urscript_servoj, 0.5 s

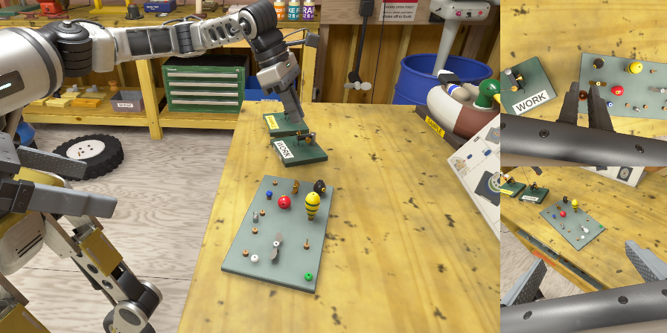R joints 50 44 -18 140 -103 87 9, 378 -102 280, 51 64 -58, 84 -52 16, 110. L joints 71 67 -56 103 -107 85 30, 510 346 181, 44 -3 -90, -5 -100 1, 13. Torso joints 381. Base. Camera 654 -317 505, -30 77 -56, 94 35 -1
servoj([0.8675, 0.7611, -0.3211, 2.4370, -1.7992, 1.5248, 0.1619]) # right
rq_move(0) # right
servoj([1.2377, 1.1627, -0.9741, 1.8062, -1.8601, 1.4838, 0.5221]) # left
rq_move(224) # left
set_torso([0.381])
set_base([0.000, 0.000, 0.0000])

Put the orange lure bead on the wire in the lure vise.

servoj([1.3875, 1.2571, -0.8904, 1.6933, -1.8710, 1.7239, 0.6298]) # left
rq_move(235) # left
